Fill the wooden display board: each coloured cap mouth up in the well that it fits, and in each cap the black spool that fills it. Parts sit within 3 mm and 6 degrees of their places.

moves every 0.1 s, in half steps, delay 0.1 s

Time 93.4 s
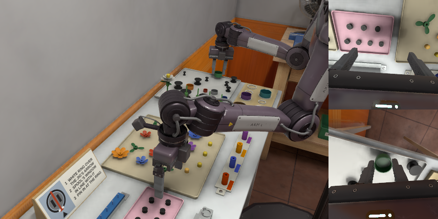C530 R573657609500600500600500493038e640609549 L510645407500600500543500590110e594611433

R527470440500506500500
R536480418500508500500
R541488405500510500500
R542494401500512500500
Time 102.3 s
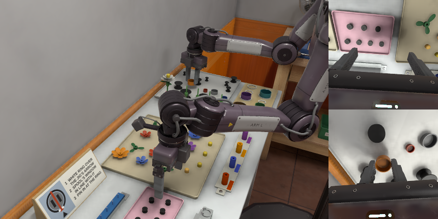C530 R539655580500600501575501434034e621602546 L510646407500600500543500590110e594611433

R593480507499504499500
R607490507499504499500
R611496509499506499500
R613498508e591518481
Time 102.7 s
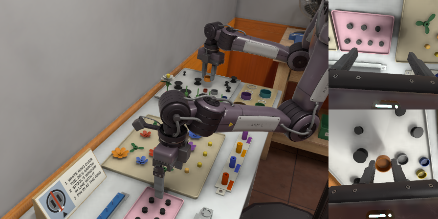C530 R559652581500600500573500432034e638609547 L510645407500600500543500590110e594611433

R611498509500504500500e587512474
R611500509500506500500
R611500509
R609502509499504499500
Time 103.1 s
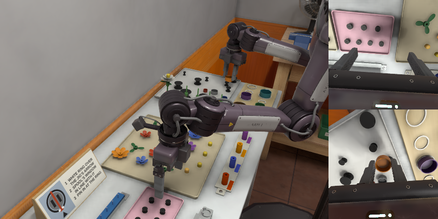C530 R584651582499600500570501429034e658611542 L510645407500600500543500590110e594611433

R604504507499506499500
R589510505
R572518504501502499500
R547522503
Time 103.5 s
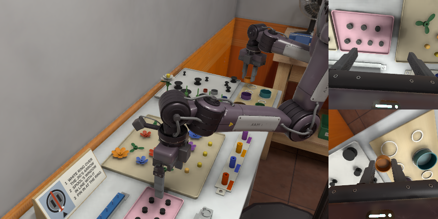C530 R604653584500600500568500427034e673610532 L510645407500600500543500590110e594611432

R525522501
R511514500
hold
hold
